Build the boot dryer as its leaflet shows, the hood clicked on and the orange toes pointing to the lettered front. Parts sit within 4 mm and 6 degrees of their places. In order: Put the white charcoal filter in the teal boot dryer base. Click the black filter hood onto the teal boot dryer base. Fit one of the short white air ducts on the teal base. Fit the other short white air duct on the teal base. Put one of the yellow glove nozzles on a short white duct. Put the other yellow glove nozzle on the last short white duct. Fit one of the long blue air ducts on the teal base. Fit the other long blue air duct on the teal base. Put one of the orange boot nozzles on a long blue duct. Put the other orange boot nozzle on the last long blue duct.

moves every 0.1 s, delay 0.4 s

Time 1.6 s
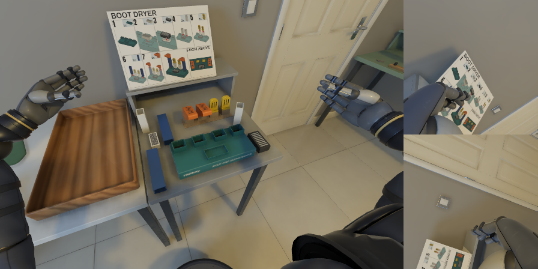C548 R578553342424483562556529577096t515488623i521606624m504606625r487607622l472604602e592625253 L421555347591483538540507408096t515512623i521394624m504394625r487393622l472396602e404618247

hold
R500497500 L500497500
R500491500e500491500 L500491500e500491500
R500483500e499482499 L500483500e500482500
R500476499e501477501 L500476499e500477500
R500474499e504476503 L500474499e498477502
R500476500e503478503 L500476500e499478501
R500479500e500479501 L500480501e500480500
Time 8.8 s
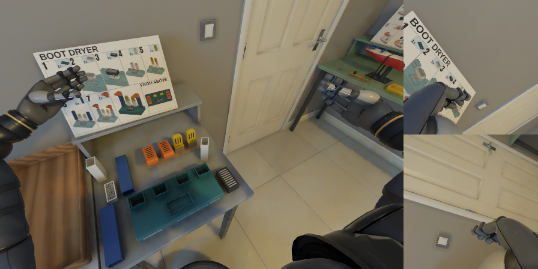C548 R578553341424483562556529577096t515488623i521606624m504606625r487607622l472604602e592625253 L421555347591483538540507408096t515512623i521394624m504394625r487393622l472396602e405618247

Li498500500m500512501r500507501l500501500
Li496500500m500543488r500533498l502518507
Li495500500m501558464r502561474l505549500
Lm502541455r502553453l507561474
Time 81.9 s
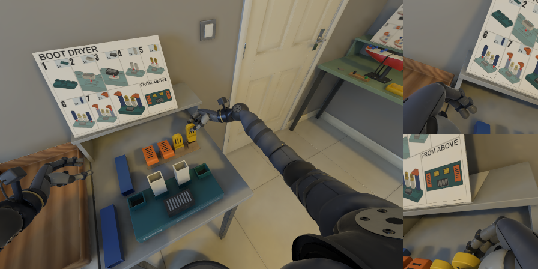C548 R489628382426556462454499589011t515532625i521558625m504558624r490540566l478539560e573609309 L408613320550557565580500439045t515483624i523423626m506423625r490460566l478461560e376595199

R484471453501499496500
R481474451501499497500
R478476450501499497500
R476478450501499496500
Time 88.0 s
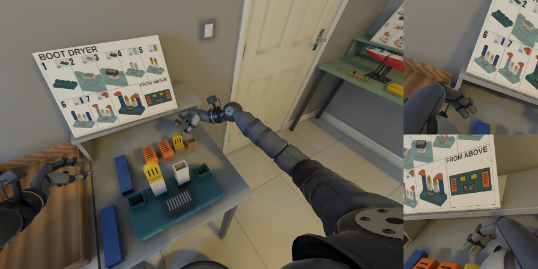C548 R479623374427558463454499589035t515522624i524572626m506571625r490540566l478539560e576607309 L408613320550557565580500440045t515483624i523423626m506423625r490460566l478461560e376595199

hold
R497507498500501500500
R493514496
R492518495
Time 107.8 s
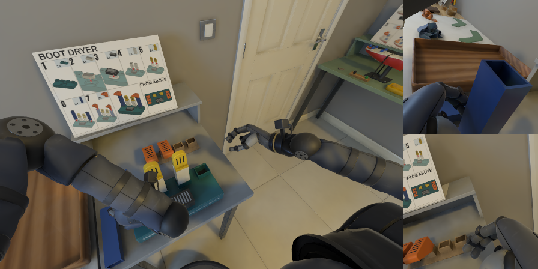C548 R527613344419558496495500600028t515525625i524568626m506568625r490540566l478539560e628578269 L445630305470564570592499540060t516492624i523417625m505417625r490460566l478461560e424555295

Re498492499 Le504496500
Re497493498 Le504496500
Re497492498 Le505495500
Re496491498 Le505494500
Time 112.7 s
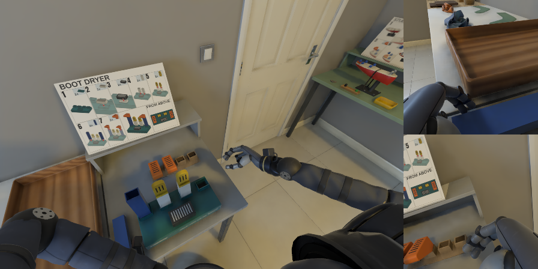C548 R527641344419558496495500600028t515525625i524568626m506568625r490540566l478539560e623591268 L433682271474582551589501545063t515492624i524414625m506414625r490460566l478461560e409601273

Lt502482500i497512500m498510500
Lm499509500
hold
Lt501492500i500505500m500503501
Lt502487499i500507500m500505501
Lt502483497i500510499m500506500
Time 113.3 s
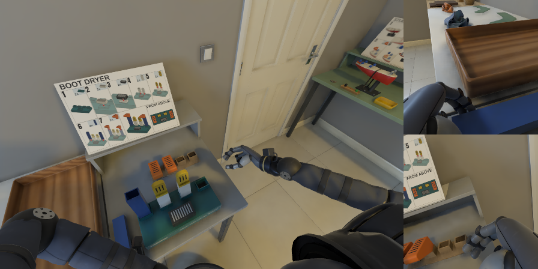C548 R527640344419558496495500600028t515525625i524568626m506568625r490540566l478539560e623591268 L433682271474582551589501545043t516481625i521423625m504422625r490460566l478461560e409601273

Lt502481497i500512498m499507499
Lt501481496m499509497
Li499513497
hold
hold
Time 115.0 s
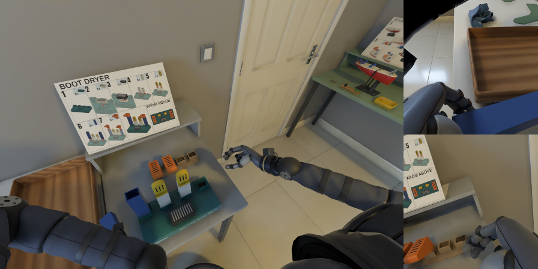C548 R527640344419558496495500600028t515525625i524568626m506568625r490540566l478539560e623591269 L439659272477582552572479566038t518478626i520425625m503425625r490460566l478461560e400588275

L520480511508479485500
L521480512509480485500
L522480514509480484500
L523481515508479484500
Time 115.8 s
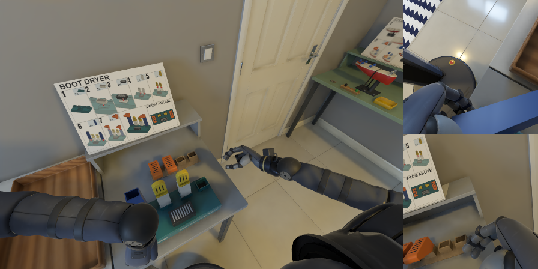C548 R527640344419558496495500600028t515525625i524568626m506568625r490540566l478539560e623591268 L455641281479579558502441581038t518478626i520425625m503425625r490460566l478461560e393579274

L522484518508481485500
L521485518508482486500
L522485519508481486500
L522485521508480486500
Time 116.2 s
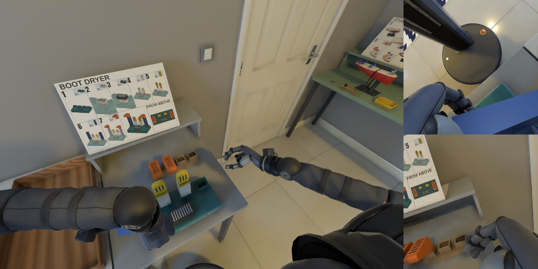C548 R527640344419558496495500600028t515525625i524568626m506568625r490540566l478539560e623591268 L466632288478576561463436567038t518478626i520425625m503425625r490460566l478461560e393580273

L522485522508480485500
L521486522508480485500
L520486522509480484500
L519487523509479484500
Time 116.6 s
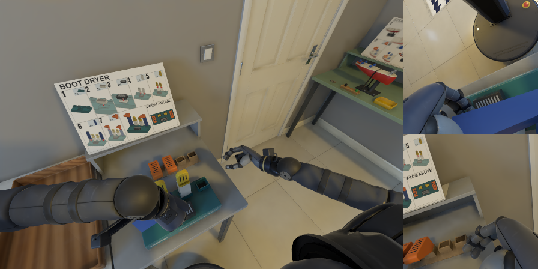C548 R527640344419558496495500600028t515525625i524568626m506568625r490540566l478539560e623591268 L475626296476574562433441545038t518478626i520425625m503425625r490460566l478461560e396583274

L518488523509479485500
L517489523509479485500
L516490524509479485500
L515491526509479485500
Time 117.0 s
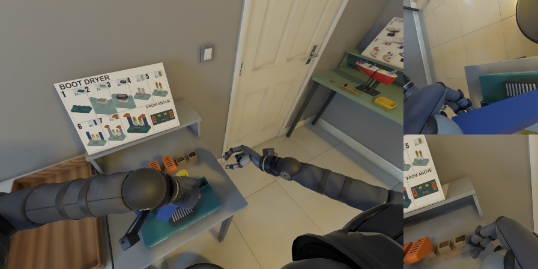C548 R527640343419558496495500600028t515525625i524568626m506568625r490540566l478539560e623591268 L484619306473573563412456514038t518478626i520425625m503425625r490460566l478461560e400588275

L514493528508481486500
L513496530507484488500
L511505535505489492500
L507515537503494496500
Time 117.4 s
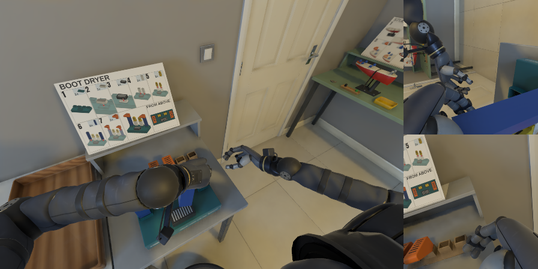C548 R527640344419558496495500600028t515525625i524568626m506568625r490540566l478539560e623591268 L492614317470572563405478479038t518478626i520425625m503425625r490460566l478461560e408595276

L503527529
L500534517
L498530507501501500500
L499521501
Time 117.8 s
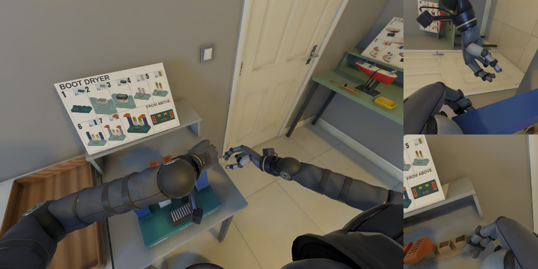C548 R527640344419558496495500600028t515525625i524568626m506568625r490540566l478539560e623591268 L498613330467572561411497455038t518478626i520425625m503425625r490460566l478461560e417601277

L500510499
hold
hold
L499500500
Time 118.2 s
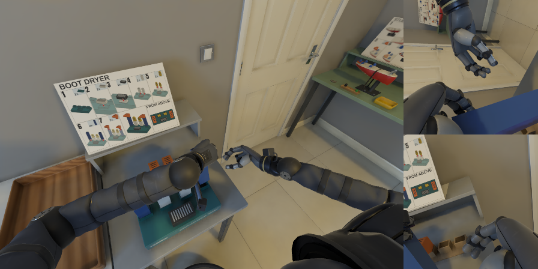C548 R527641343419558496495500600028t515525625i524568626m506568625r490540566l478539560e623591268 L498626339467572561411499453038t518478626i520425625m503425625r490460566l478461560e418605274

hold
hold
L501501499499501502500
L502501499497502504500
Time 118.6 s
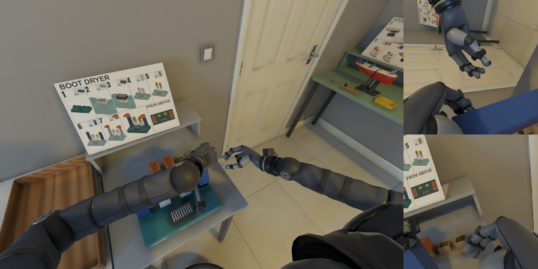C548 R527641343419558496495500600028t515525625i524568626m506568625r490540566l478539560e623591268 L498628339467571562411499454038t518478626i520425625m503425625r490460566l478461560e418606273

L501502499
L500503500499500501500
L500504500
L500505499
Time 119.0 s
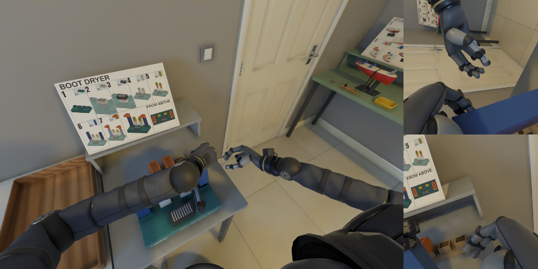C548 R527640344419558496495500600028t515525625i524568626m506568625r490540566l478539560e623591268 L498629339467571562411498455038t518478626i520425625m503425625r490460566l478461560e418605274

L500504499
L499502501
L499500503
L499500502
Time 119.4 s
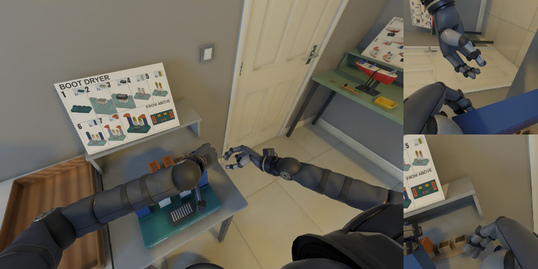C548 R527640344419558496495500600028t515525625i524568626m506568625r490540566l478539560e623591268 L498630339465572560411495455038t518478626i520425625m503425625r490460566l478461560e419605274

L501501496504500502500e500500500
L505503490508500504500
L507506487509500505500
L508508486508500505500
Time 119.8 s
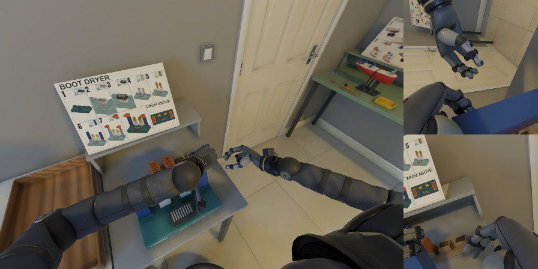C548 R527640344419558496495500600028t515525625i524568626m506568625r490540566l478539560e623591268 L498631339465572560411495455038t518478626i520425625m503425625r490460566l478461560e419605274

L505509489506500504500
L503509494504500502500
L501509498
L500508499
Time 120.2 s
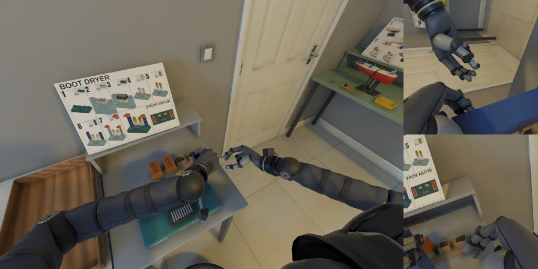C548 R527640343419558496495500600028t515525625i524568626m506568625r490540566l478539560e623591268 L500632336462564567411494455038t518478626i520425625m503425625r490460566l478461560e420607273

hold
L500501500
hold
hold
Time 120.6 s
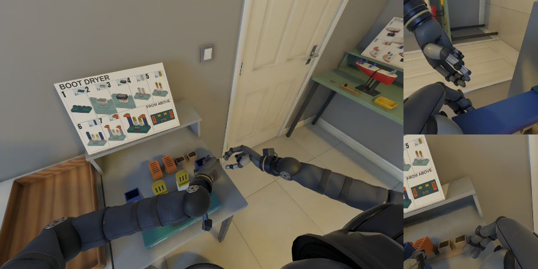C548 R527640344419558496495500600028t515525625i524568626m506568625r490540566l478539560e623591268 L501636334460559571411494454038t518478626i520425625m503425625r490460566l478461560e422610270

Lt498496499i500501500m501500500
Lt499499500
L500499499t500501500i500499500m500499500
Lt500501500i500499500m499499500
L500499499t500502500i500497500m499497500
L500498499t500504500i500496500m499496500
L503493496t499511499i501491500m501491500
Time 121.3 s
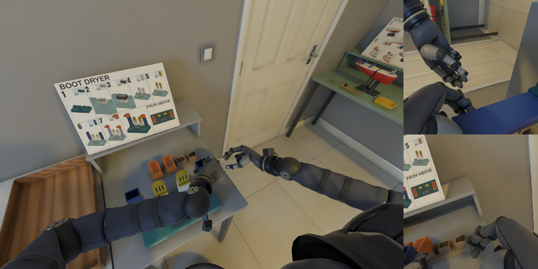C548 R527640344419558496495500600028t515525625i524568626m506568625r490540566l478539560e623591268 L501637334460559571411494455041t518480626i520424626m503424626r490460566l478461560e422611270

L505488492t498509499i502495500m503495500
L507481488t498505499i502499500m503499500
L507475487499500499500t498500499i502502500
L501470493494500496500m501501500
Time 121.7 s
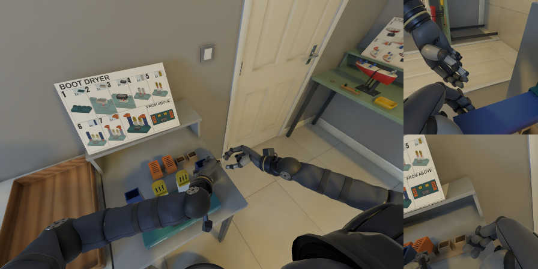C548 R527640344419558496495500600028t515525625i524568626m506568625r490540566l478539560e623591268 L502636333460559570411494454048t518483626i521420626m502420626r490460566l478461560e422611270

L492470503489499494500
L478479516484499491500e483484508
L467492527481499489500
L461503533481499489500
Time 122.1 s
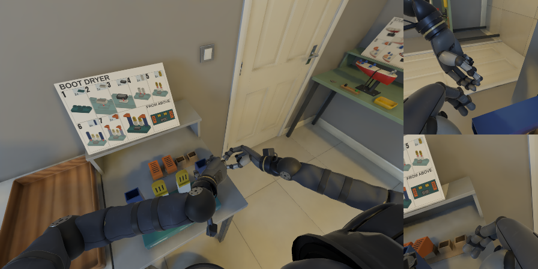C548 R527640344419558496495500600028t515525625i524568626m506568625r490540566l478539560e623591268 L504627328461560570411495455058t516490625i523417626m505417626r490460566l478461560e424610272

L459511534483499489500
L459517534484499489500
L459521533484499490500
L461525531484500490500
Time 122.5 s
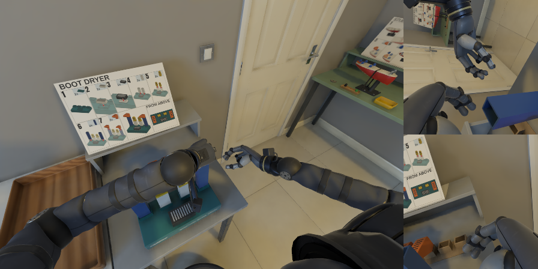C548 R527640344419558496495500600028t515525625i524568626m506568625r490540566l478539560e623591268 L494621336470580552411496455057t515490624i524417626m506417626r490460566l478461560e417604274

L463529530484500490500
L466533528484499490500
L470536525485499490500
L479537519489499493500
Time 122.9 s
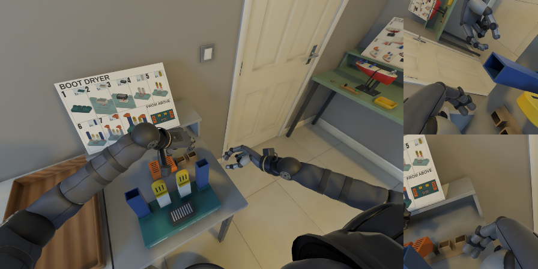C548 R527640344419558496495500600028t515525625i524568626m506568625r490540566l478539560e623591268 L477630350482594530411498454057t515490624i523417626m506417626r490460566l478461560e408600273

L487535512494500496500
L493528506
L496519502
L498510500
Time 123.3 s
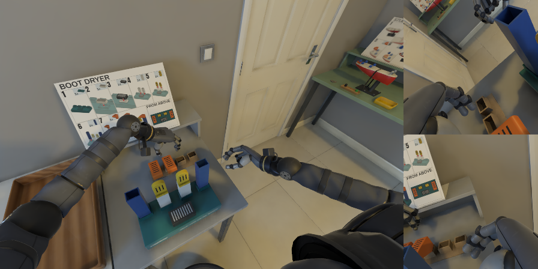C548 R527640344419558496495500600028t515525625i524568626m506568625r490540566l478539560e623591268 L464644360497600507411500454057t515490624i523417626m506417626r490460566l478461560e411598276

hold
hold
hold
L501507500499499500500t500497500i500501500m500502500l500500499
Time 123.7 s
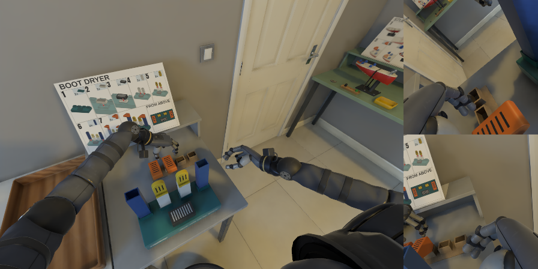C548 R527640343419558496495500600028t515525625i524568626m506568625r490540566l478539560e623591268 L461655363499600503411501454057t515490624i523417626m506417626r490460566l478461560e417599278

L501515499t500490500i500504500m500505499r500500498l501500498
L500516499499500500500t500496500i500502500m500502500r500500499l501500500
L499513500t500501500r500500501
L500510501r500500501l500500501
L500509500
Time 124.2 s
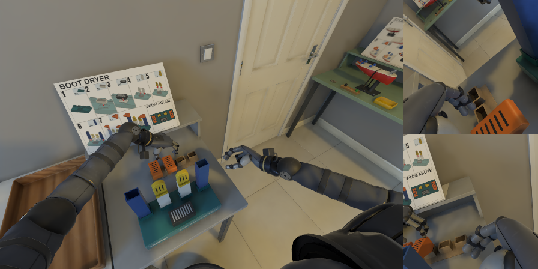C548 R527640344419558496495500600028t515525625i524568626m506568625r490540566l478539560e623591268 L461657363499600503411500454057t515489624i523417626m506417626r490460566l478461560e418600278

L500507500
L500506500
L500504500
hold
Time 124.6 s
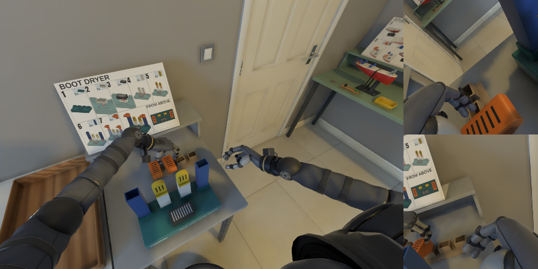C548 R527640344419558496495500600028t515525625i524568626m506568625r490540566l478539560e623591268 L461663363499600502411500454051t515486624i523419626m506420626r490460566l479461560e421601278

hold
hold
Lt501491500i498511500m498510500
hold
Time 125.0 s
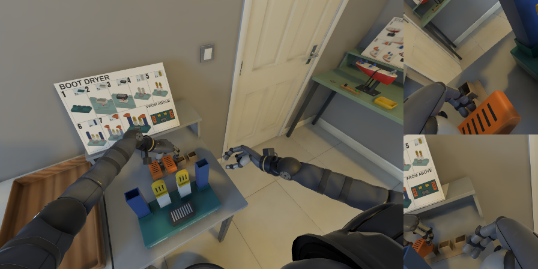C548 R527640344419558496495500600028t515525625i524568626m506568625r490540566l478539560e623591268 L461665363499600502411500454052t515487624i523419626m506420626r490460566l479461560e422601278

Lt501492500
Lt501490499i499506499m500506499
Lt502487499i498508498m500508498
Li498510498m500510497
Li498512497m500512496
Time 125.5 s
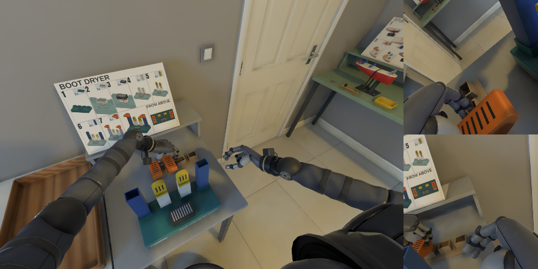C548 R527640344419558496495500600028t515525625i524568626m506568625r490540566l478539560e623591268 L461665363499600502411500454041t516482625i522427626m504426626r490460566l479461560e422601278

Li499513497m500512496
Li501512497m501511496
hold
hold
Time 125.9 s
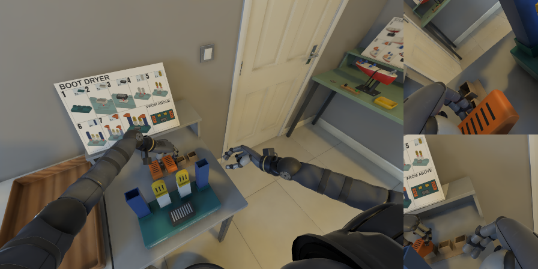C548 R527640344419558496495500600028t515525625i524568626m506568625r490540566l478539560e623591268 L461665363499600502411500454039t516483625i520429625m504429626r490460566l479461560e422601278

L500500500500500501500
L501499501499500502500
L501491500
L501481500
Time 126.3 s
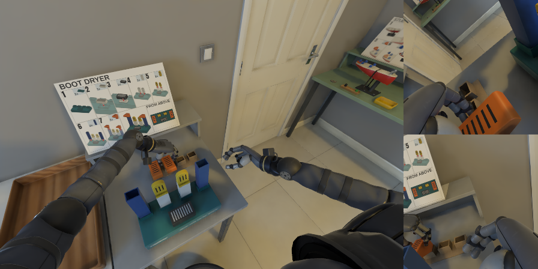C548 R527640344419558496495500600028t515525625i524568626m506568625r490540566l478539560e623591268 L461665363499600502411500454039t516486626i521432625m504432625r490460566l479461560e422601278

L501474498
L503469496
L510464490e482494497
L517459484e481493496
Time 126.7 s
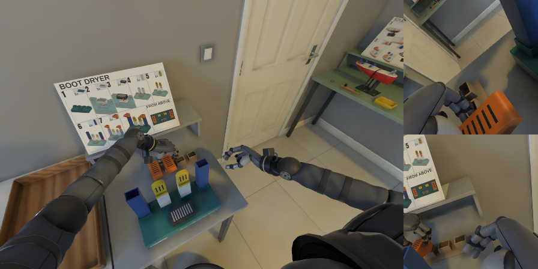C548 R527640343419558496495500600028t515525625i524568626m506568625r490540566l478539560e623591268 L462664363497600501411498454039t517486626i521432625m504432625r490460566l479461560e422601279

L524455479502500501500
L528453477504500502500
L532454475505501502500
L534455474505501503500
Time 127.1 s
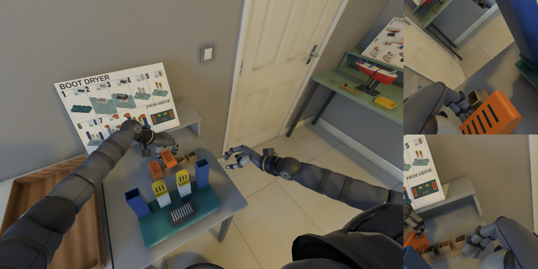C548 R527640344419558496495500600028t515525625i524568626m506568625r490540566l478539560e623591268 L464651361497600501411498454039t517486626i521432625m504433624r490460566l479461560e416598278

L536457473505501503500
L538459472505501503500
L540463471506500503500
L540466470506500503500
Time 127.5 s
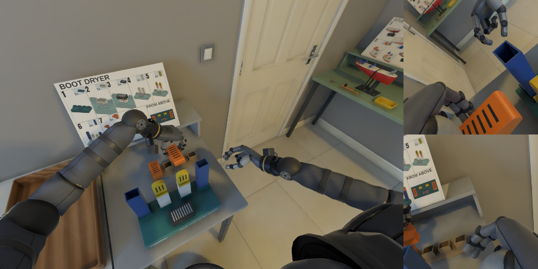C548 R527640344419558496495500600028t515525625i524568626m506568625r490540566l478539560e623591269 L475631351494600507411498454039t517486626i521432625m504433624r490460566l479461560e410596277

L536475472504501503500
L531484476
L521498484
L511507491
